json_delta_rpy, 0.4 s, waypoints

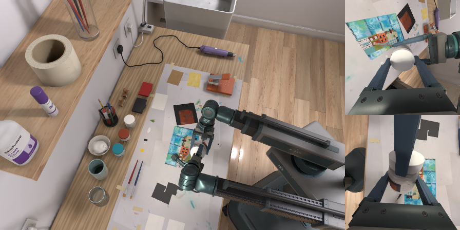R 399 -473 100, 31 30 -90, 67 -74 -1, 66. L 430 -449 149, -55 -46 -69, -63 -31 71, 65. Camera 741 -158 1252, -25 -41 -88, -87 50 1

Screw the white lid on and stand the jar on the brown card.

{"right": {"position": {"x": -1.1, "y": -0.7, "z": 0.3}, "grip": 0.70}, "left": {"position": {"x": -2.6, "y": 1.6, "z": -1.3}, "rotation": {"roll": 0.2, "pitch": -0.6, "yaw": 0.0}, "grip": 0.69}}
